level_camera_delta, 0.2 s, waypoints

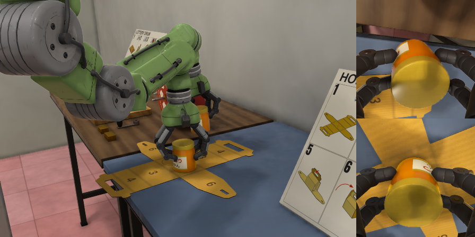R -17 405 973, 0 100 0, -98 0 -19, 39, tips 19 -29 136, 18 26 131, -18 28 132, -18 -32 132. L 36 377 1182, 11 99 13, 83 -16 53, 41, tips 19 29 136, 18 -28 131, -18 -29 131, -18 30 131. Base. Camera 439, -2 29 96, 100 8 0

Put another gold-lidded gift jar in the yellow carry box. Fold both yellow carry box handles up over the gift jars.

R499501499500500500501t500499502i500501500m500501500r500499501 L500499500500500500486t500496499i500510497m500511496r500488497 B500500500
